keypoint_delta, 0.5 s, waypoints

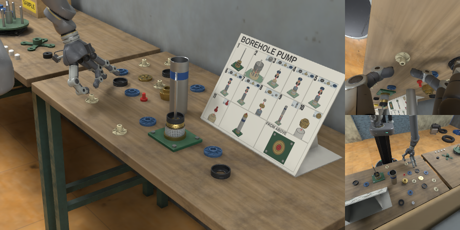R -260 762 1753, 36 91 -18, 45 0 89, 38, tips 0 -32 158, 30 125 157, 0 29 160, -30 125 157. Base. Camera 806, 1 44 90, 100 -2 0

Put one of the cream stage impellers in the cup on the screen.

R500523500505500511494500489t500507500i500500499m500493501r500500500
